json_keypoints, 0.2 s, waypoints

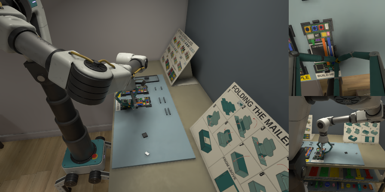R 405 -79 14, -1 0 -100, -62 -79 1, 11, tips 0 -11 166, 10 5 167, -11 5 167. Base. Camera 432 -774 633, 6 79 -61, 99 -11 -4
{"arm": {"points": [405.7, -78.6, 133.9, 414.4, -67.0, 13.8, 395.6, -91.1, 14.0], "thumb": [0.0, -11.0, 166.3], "index": [10.3, 5.1, 167.3], "middle": [-11.5, 5.3, 167.1]}, "base": [0.0, 0.0, 0.000]}

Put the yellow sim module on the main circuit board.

{"arm": {"points": [455.2, -58.2, 134.8, 458.8, -44.5, 14.8, 452.2, -71.0, 14.7], "index": [7.7, 5.0, 165.8], "middle": [-9.2, 4.7, 165.5]}}
